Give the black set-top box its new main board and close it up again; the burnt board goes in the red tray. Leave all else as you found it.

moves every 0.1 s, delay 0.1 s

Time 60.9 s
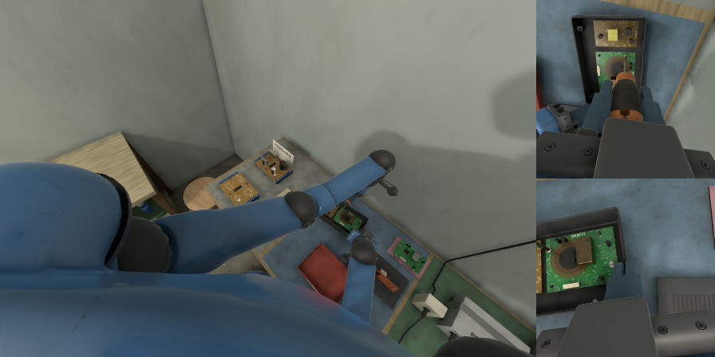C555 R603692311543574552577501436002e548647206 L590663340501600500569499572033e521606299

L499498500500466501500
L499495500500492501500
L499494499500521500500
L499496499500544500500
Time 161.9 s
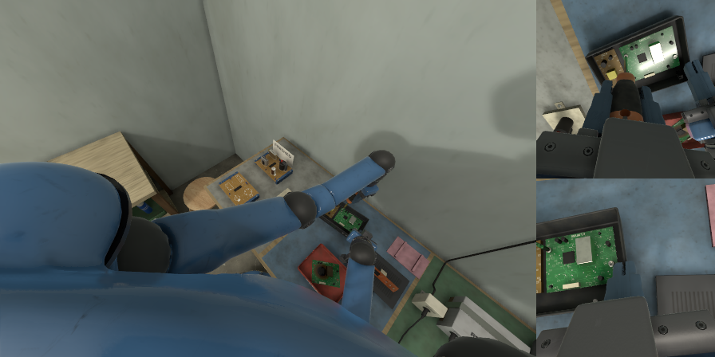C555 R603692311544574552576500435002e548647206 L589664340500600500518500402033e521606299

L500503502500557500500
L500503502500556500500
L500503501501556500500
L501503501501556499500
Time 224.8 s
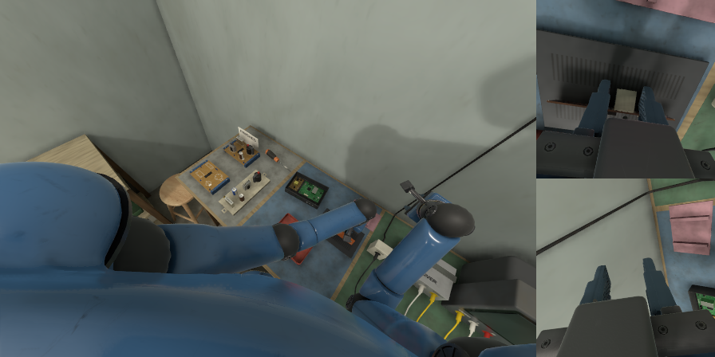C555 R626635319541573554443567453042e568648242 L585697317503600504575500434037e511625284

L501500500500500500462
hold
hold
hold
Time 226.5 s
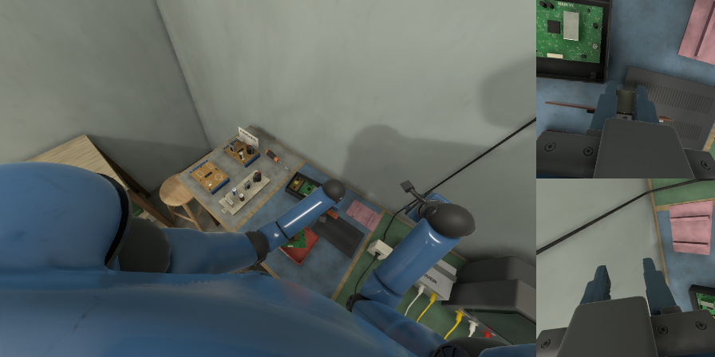C555 R626635319541573554443567453042e568648242 L563680344524592530581498441023e485641281

L466502542514496493500
L471504535512496494500
L478506526509497495500
L488509515505498498500
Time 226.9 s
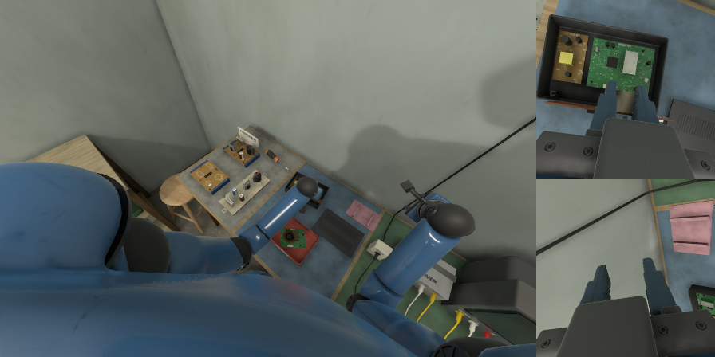C555 R626634319541573554443567453042e568648242 L550681360531583546584499445023e475645279

L495512507
L498508502501500500500
hold
hold
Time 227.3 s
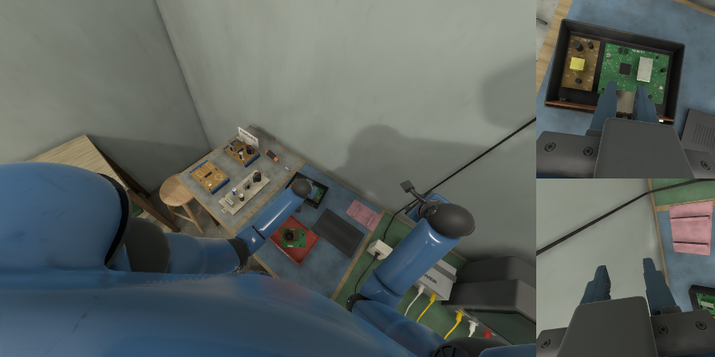C555 R626635319541573554443567453042e568648242 L549685362531582548584500446023e473645278

hold
L500505499
L501510499500501499500
L501509499
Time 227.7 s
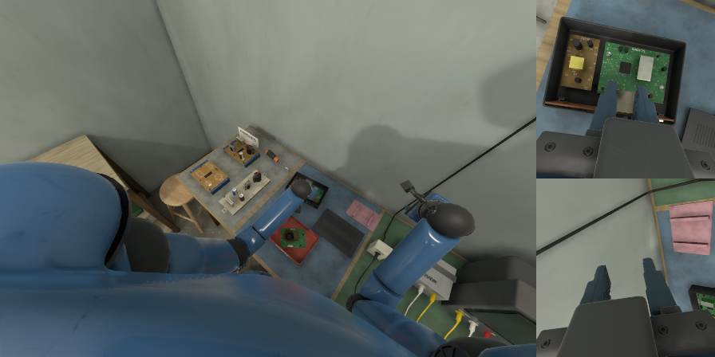C555 R626635319541573554443567453042e568648242 L549687361532582548584500445023e473646278

L500506499
L500505499
L499505500
L499504500
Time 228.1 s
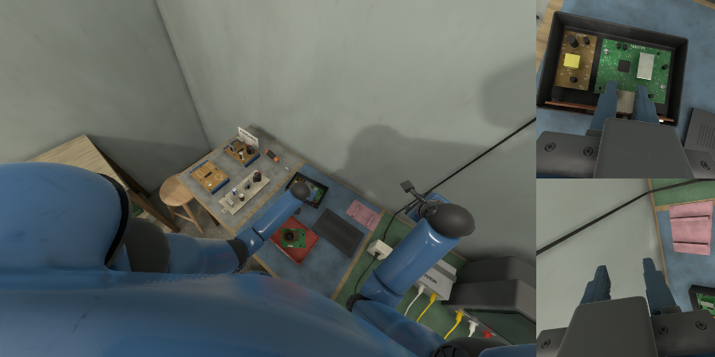C555 R626634319541573554443567453042e568648242 L549689362533581548583499445023e473646278

hold
hold
L499500500
L498497500
L499498500
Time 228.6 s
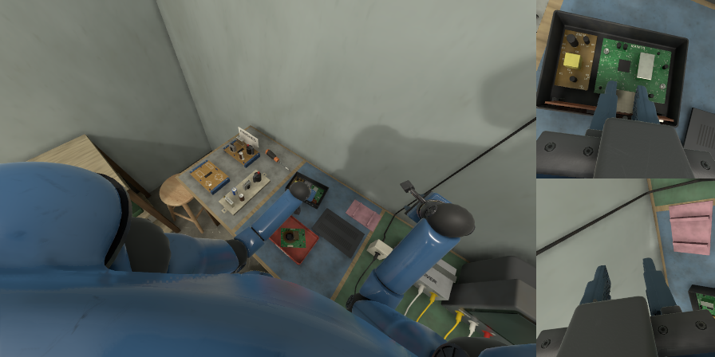C555 R626635319541573554443567453042e568648242 L549689361533582548584499445023e473646278

L500501500
L500503500
L500503500
L500502500
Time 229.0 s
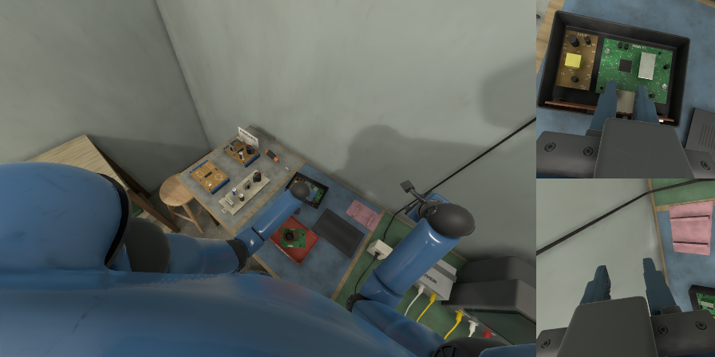C555 R626634319541573554443567453042e568648242 L549689361532582548584500445023e473646278

hold
hold
L500503500
L500506500
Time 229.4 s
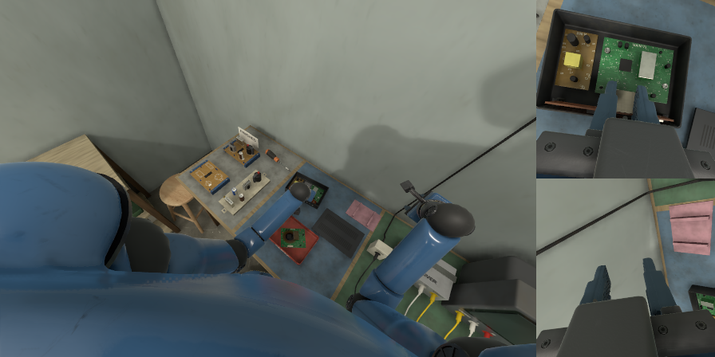C555 R626635319541573554443567453042e568648242 L549690361532582548583500445023e473646278

L500507500
L499507499
L500506500
L500504500
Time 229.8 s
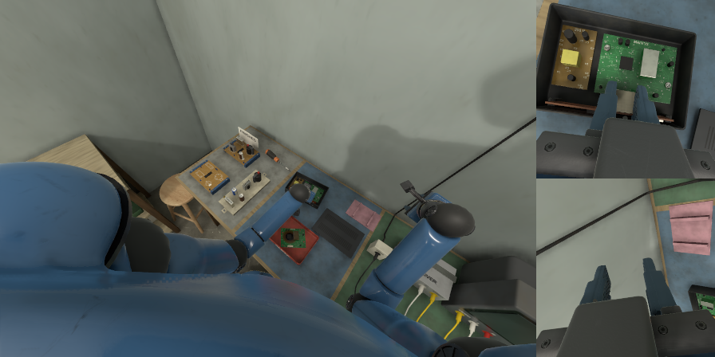C555 R626635319541573554443567453042e568648242 L549693361532582548584500445023e473646278

L500504500
L500504499
L500504499
L499506500
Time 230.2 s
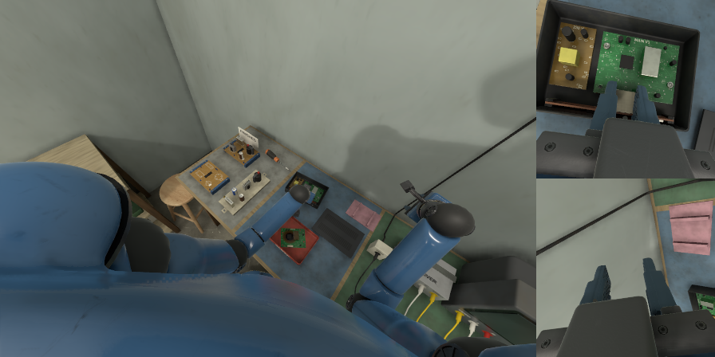C555 R626634319541573554443567453042e568648242 L549694362532581549584500445023e473646278

L499507500
L499508500
hold
hold
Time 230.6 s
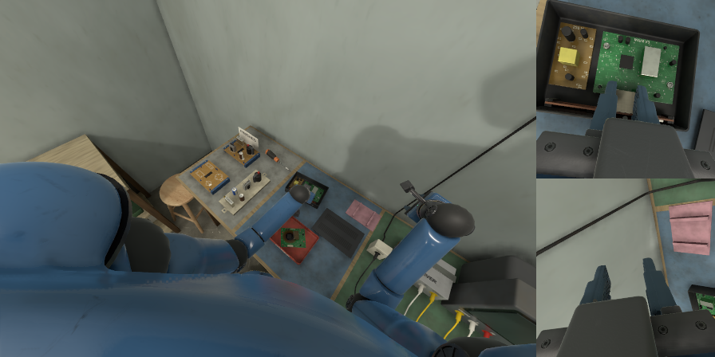C555 R626634319541573554443567453042e568648242 L549694362532581549584500445023e473646278

L499508500
hold
L499507500
L500504500
L500500500
hold
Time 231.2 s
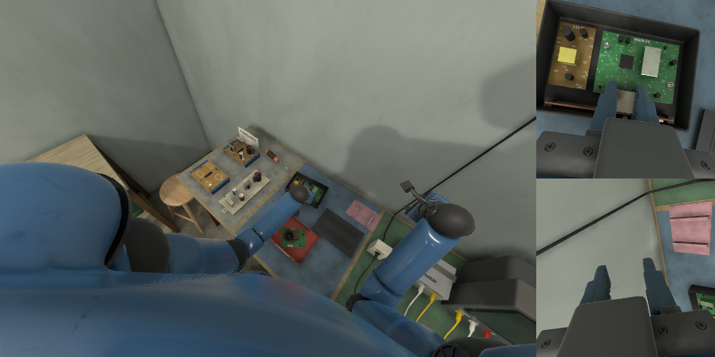C555 R626634319541573554443567453042e568648242 L549694362532581549584500445023e473646278

L501500500499500500515
hold
L500500499
hold
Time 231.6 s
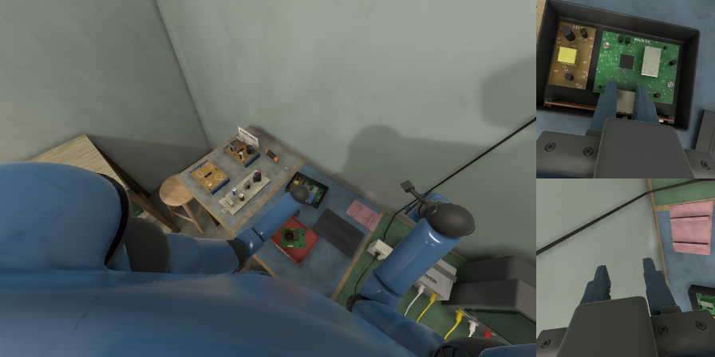C555 R626634319541573554443567453042e568648242 L549694362532581548584500445023e473646278

hold
hold
R499501499500499500530 L500497499
R493509497497492499500 L498488497
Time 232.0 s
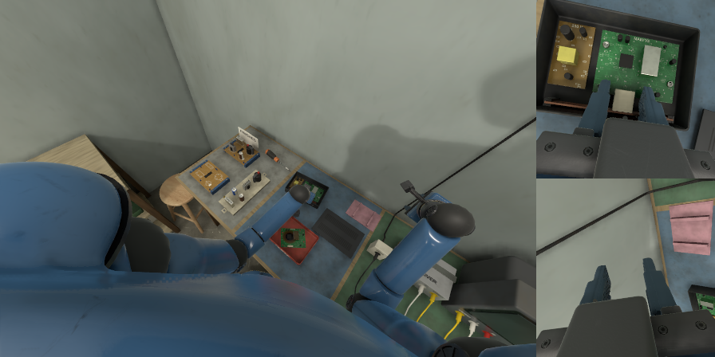C555 R626635319541573555443567453042e568648242 L549694361532582548584499445038e473646278

R486518493494483498500 L497479491498501501534
R478527489491475498500 L503479475491503503500
R473533487488469497500 L512485458483505506500
R471537486487465497500 L518492448478507508500
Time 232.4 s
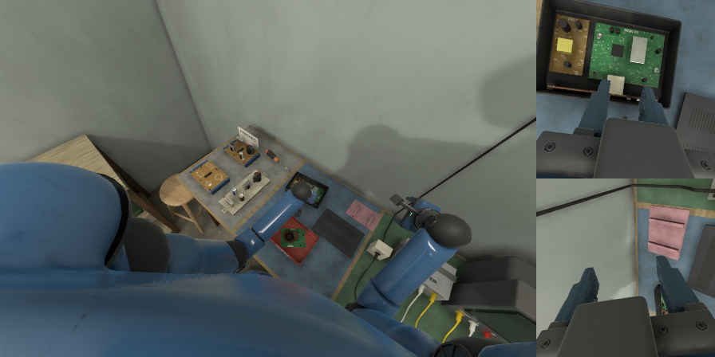C555 R617646315524579556467561427072e563649235 L551686351530589535581496442049e475646278

R470538485487464497500 L521496444475508509500
R470539484486464497500 L520497446475508509500
R470539483486463497500 L517497452477507508500
R470538482486463497500 L513497462482506506500
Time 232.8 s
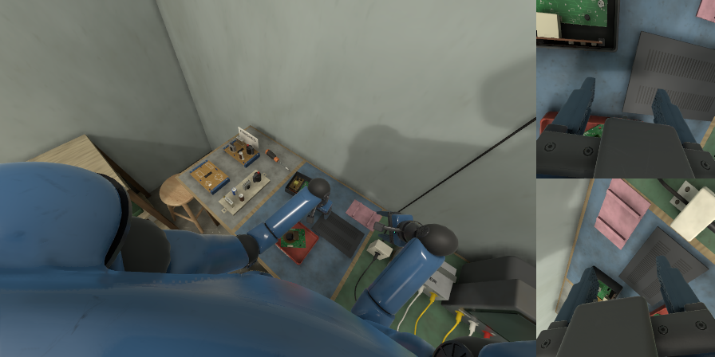C555 R605661309502588547510546412072e559650230 L558684330521598503576485437072e482643281

R470537482487464497500 L509498473488504504500
R472535483488466497500 L505499486493502502500
R476532484488469497500 L502499495
R482524487491476498500
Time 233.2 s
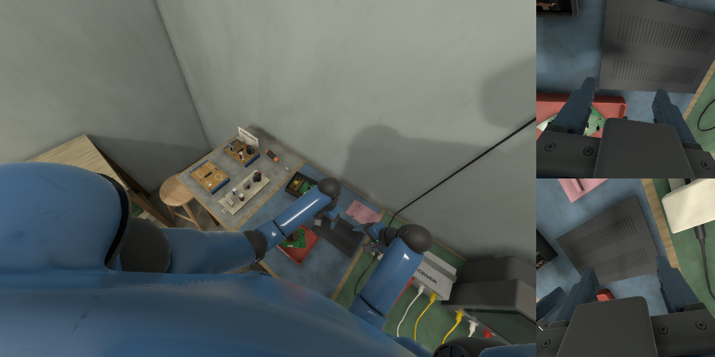C555 R592679300486597522562526426072e556650226 L562684320516598486574479436072e488640283

R488517491494483499500
R494509495497491499500
R498502498
hold
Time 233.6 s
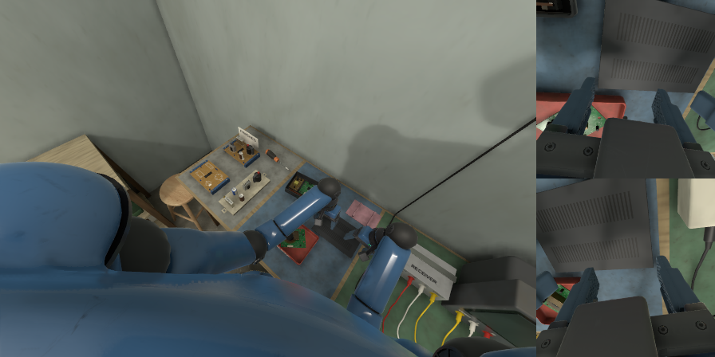C555 R588684297485598514574521436072e555650225 L562684320516598486574479436072e488640283

hold
R507510506 L505512507
R513521512499500500500 L509523513500501500500
R512524512 L510525512
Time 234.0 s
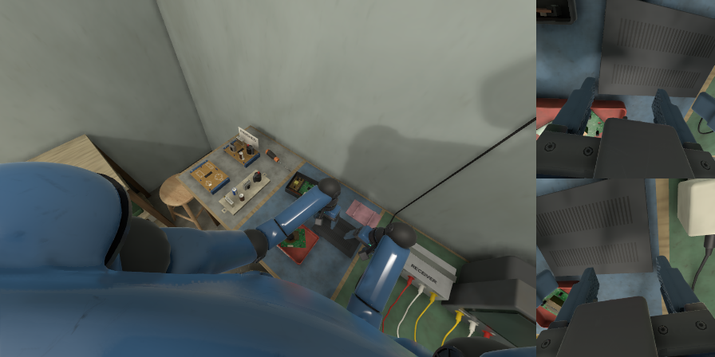C555 R590687299485598514574521436072e556650226 L564687323516598486574479436072e489639284

R509522509 L508523509
R504520505 L505520504
R500516503 L503516500
R497509502 L503509497
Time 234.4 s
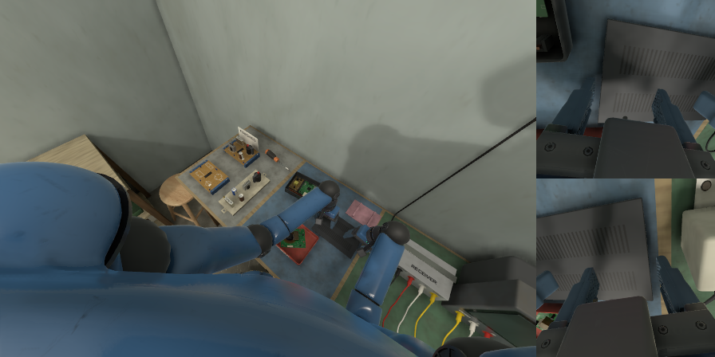C555 R593698303484598513574520436072e558650229 L567698325516598486573479435072e492636287

R495502503 L504502496
R495500504 L505499496
R496500504 L504499496
hold
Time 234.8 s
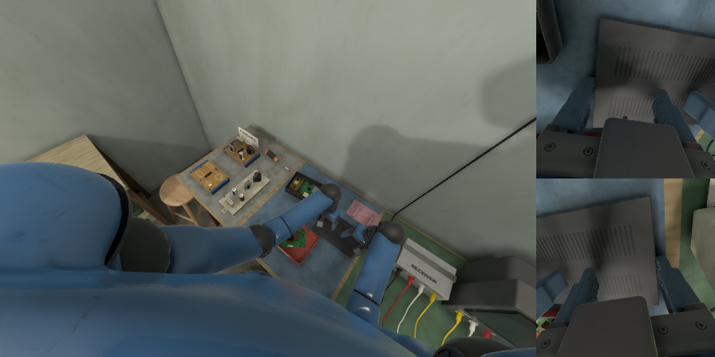C555 R591699304485598513574519435073e558650229 L568699324515598487574480435073e493636287

R498499503501500501500
hold
hold
R498488502 L503488497
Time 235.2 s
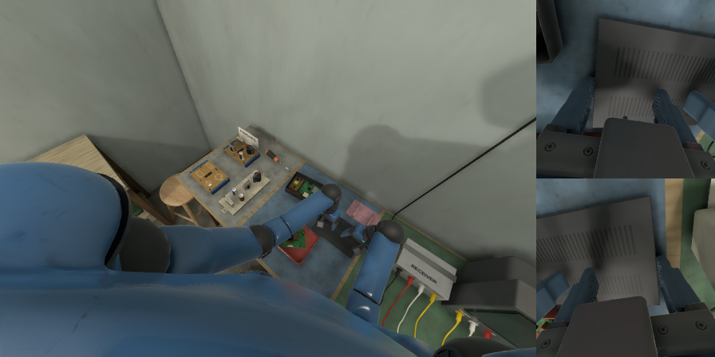C555 R591699304485598512574519435073e558650229 L568699324515598487574480435073e493636287

R497476504 L502476499
R496472512 L500472506499499499500
R494473521501498501500 L497473514499498499500
R491476533501496501500 L494476526499498499500
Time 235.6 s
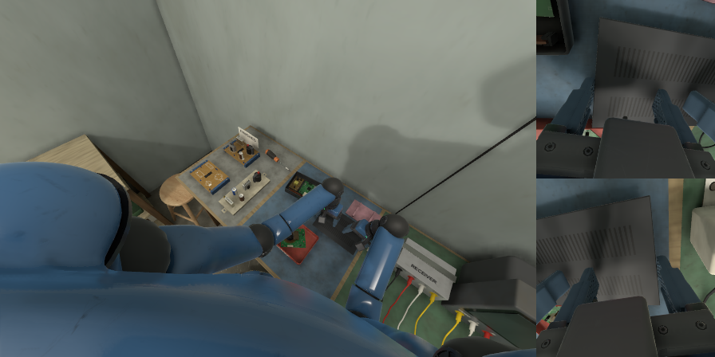C555 R591688308485598512575519436073e560650234 L567688328515598488575481437073e493635289

R489480544501496501500 L491479536499497499500
R487486550501496502500 L489486541498496499500
R487491551501495502500 L489492542499495499500
R488497547501495501500 L490497538499496499500
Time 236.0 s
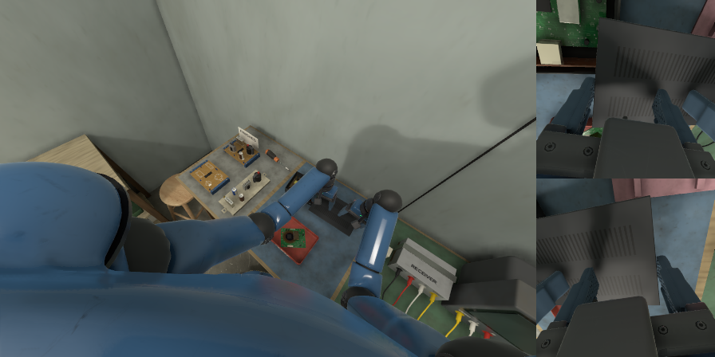C555 R587682325484598511578519440073e565647246 L562682343516598488578480441073e494632295

R489501541502496501500 L492501533499497499500
R490502532502497501500 L494503525499497499500
R492502524502498501500 L496503517
R495500514 L499501508
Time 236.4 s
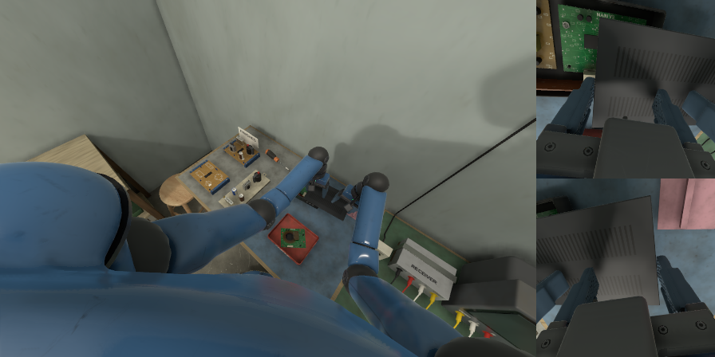C555 R583683341484598510581519445073e568642261 L557683358516598489581480445073e495626305

R497499506 L502499501
hold
hold
R488499509 L494500505500500498500
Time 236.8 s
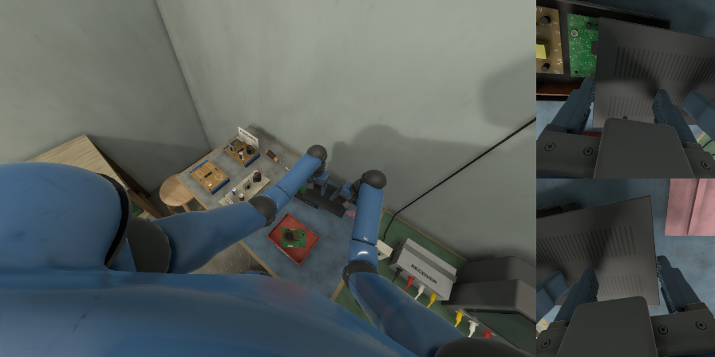C555 R583683343484598510581519445073e568642262 L557683360516598489581481445073e495625306

R479499518502500500500 L484501513500500497500
R472499525502499499500 L477501520500500497500
R468499528502499499500 L473502523500500497500
R469500526502500499500 L474502522500500496500
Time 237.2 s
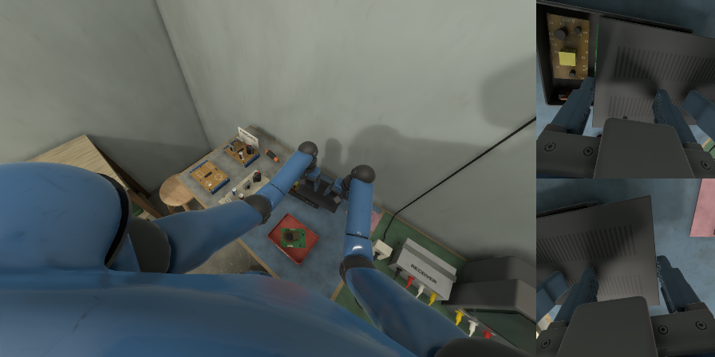C555 R573684351486598511582518446073e565640268 L547684368519598491581479445073e489626309

R473500523502500499500 L478502518
R479502518 L484503513500500498500
R485504513502500500500 L490505508500500498500
R489506509 L495507504
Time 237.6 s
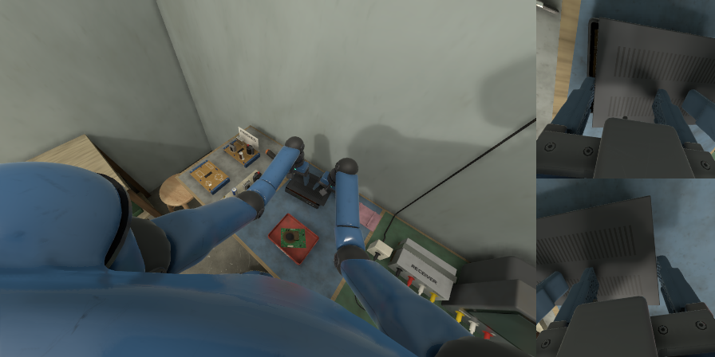C555 R565685358488599512583516446073e563638272 L539685375521597492581478446073e486626311

R493506506 L498509501
R495507504 L500509500
R496508502 L501508498
R496505501 L501505497
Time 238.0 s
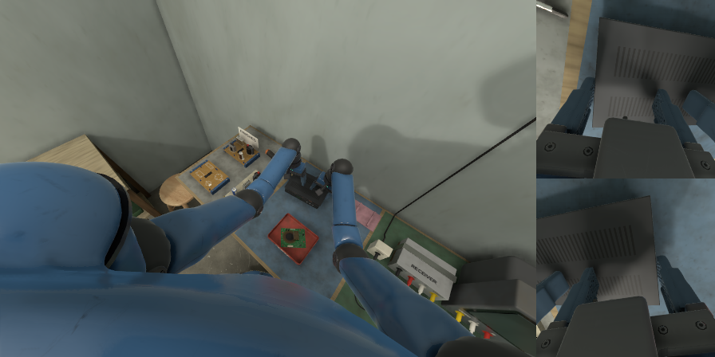C555 R563689360489599513583516446073e561637273 L537690377521597492581478446073e485626312

R495501501
L501500497
R495499501501500502500 L501500497
R496500501501500503500 L501500497499500500500
